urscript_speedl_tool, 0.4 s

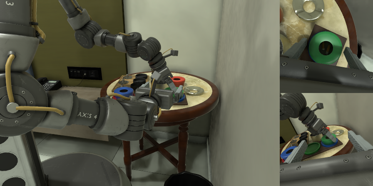R 72 262 678, 38 0 92, 92 0 -38, 110. L 134 337 844, 50 87 6, 11 0 -99, 100. Base. Camera 532, -1 38 92, 100 4 0

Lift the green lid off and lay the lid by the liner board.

speedl(in_tool([0.000, 0.000, 0.000, 0.00, 0.00, 0.00]), a=5) # right
rq_move(0) # right
speedl(in_tool([0.000, 0.000, 0.001, 0.00, 0.00, 0.00]), a=5) # left
rq_move(81) # left
set_base([0.000, 0.000, 0.000])
